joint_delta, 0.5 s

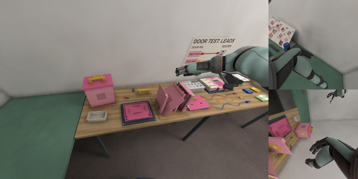R joints 22 91 10 115 125 -57 -45, 496 -313 304, 69 0 -73, 17 97 16, 25, tips 13 20 104, 20 58 105, 5 58 105. L joints 29 132 10 128 -144 142 -37, 362 440 411, 73 47 -50, 66 -67 33, 81, tips 13 10 103, 18 -89 104, 3 -89 105. Torso joints 206. Base. Head -10 32. Camera 169 -16 529, 73 -15 -66, -17 -98 3

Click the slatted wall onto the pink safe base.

R261232708489642351261501t500499500i500500500m500500500 L499500500499499500500500 B500500500
